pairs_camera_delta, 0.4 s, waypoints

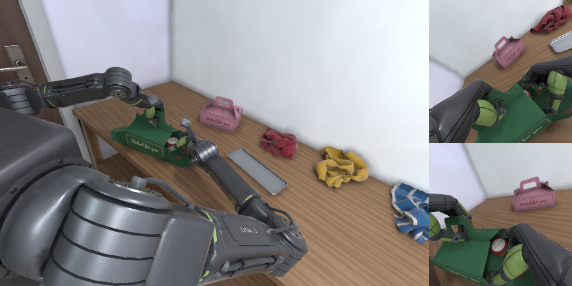R -153 -1 781, -82 18 54, 38 -53 76, 54, tips 15 0 123, 14 93 126, 7 43 74, -10 40 66, -21 39 59. L -214 -68 759, -10 75 66, -49 54 -69, 0, tips 16 -46 121, 20 -59 123, 6 -57 124, -12 -57 122, -28 -94 107. Base. Camera 540, 12 -78 -61

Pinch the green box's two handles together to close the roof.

R: position x=+0 y=-1 z=+0 rotation rx=-0.4 ry=-0.1 rz=-0.1 grip=-4 thumb thumb_x=+0 thumb_y=+2 thumb_z=+0 index index_x=+1 index_y=-2 index_z=+0 middle middle_x=+0 middle_y=+0 middle_z=+1 ring ring_x=+0 ring_y=+0 ring_z=+1 little little_x=+0 little_y=+1 little_z=+0 | L: position x=-2 y=+16 z=+12 rotation rx=-0.2 ry=-0.1 rz=+0.0 thumb thumb_x=+2 thumb_y=-13 thumb_z=-6 index index_x=+0 index_y=+6 index_z=-2 middle middle_x=+0 middle_y=+8 middle_z=-4 ring ring_x=+0 ring_y=+1 ring_z=+0 little little_x=+0 little_y=+3 little_z=+1 | base forward=+0 left=+0 turn_left=+0.0
